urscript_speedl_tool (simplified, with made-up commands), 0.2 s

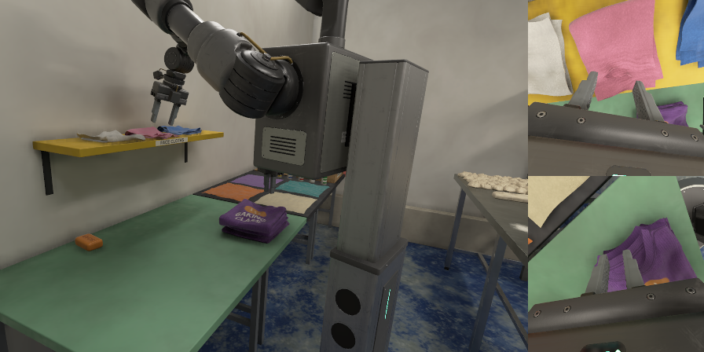R 42 348 1229, 0 100 0, 69 0 -73, 22. L -349 76 1081, -31 95 10, 71 16 69, 54. Base. Camera 467, 1 23 97, 100 -6 0

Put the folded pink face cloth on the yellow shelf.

right: speedl(in_tool([0.000, 0.000, 0.000, 0.00, 0.00, 0.00]), a=5)
right: rq_move(204)
left: speedl(in_tool([0.018, -0.012, 0.031, -0.09, -0.16, -0.58]), a=5)
left: rq_move(130)
set_base([0.000, 0.000, 0.00])
